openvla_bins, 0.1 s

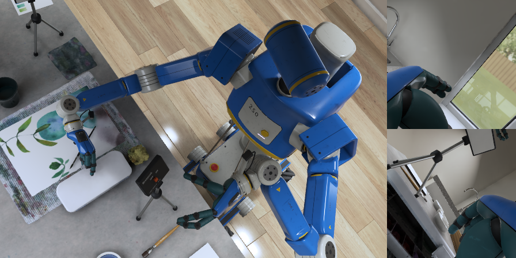R -368 135 1593, -4 89 46, 58 39 -71, 35, tips 15 11 124, 15 79 125, 6 44 75. L -21 174 1148, -99 -10 7, 12 -90 42, 96, tips 15 12 123, 21 -106 124, 4 -106 125. Base. Camera 2393, 14 -39 -91

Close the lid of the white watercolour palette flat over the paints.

127 129 132 131 127 129 99 128 128 128 128 128 128 128 128 128 128 128 128 128 128 128 255 128 128 128 128 128 128 128 128 128 128 128 128
